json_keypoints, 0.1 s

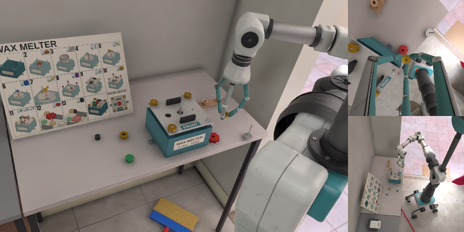R 342 -372 126, 1 0 -100, -98 22 0, 22, tips 0 -17 199, 16 9 199, -15 9 199. Base. Camera 0 390 753, 45 -63 -64, -74 -66 13
{"arm": {"points": [340.9, -372.2, 245.6, 362.3, -376.5, 125.7, 320.8, -367.3, 125.5], "thumb": [0.0, -17.2, 198.6], "index": [15.8, 9.0, 199.1], "middle": [-15.0, 8.9, 199.4]}, "base": [0.0, 0.0, 0.000]}

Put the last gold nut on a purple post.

{"arm": {"points": [355.6, -339.9, 265.3, 370.1, -339.4, 145.4, 342.0, -339.4, 145.3], "thumb": [0.0, -8.0, 196.0], "index": [1.6, 0.2, 194.1], "middle": [0.6, 0.6, 193.6]}}
